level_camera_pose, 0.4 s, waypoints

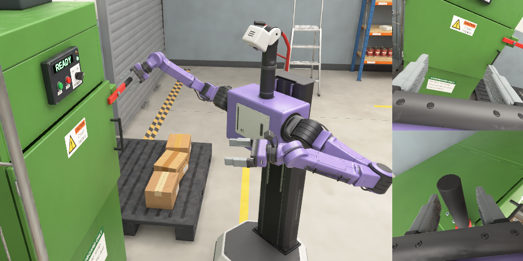R -384 658 1915, -80 54 -26, 58 81 -9, 60. L 110 633 1120, -97 7 23, 22 -16 96, 94. Camera 1710, -1 44 90, 100 1 0
R404664729420554474558581491060 L528658530403507523522484596094

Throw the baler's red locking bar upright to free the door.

R403665728420554474558581491020
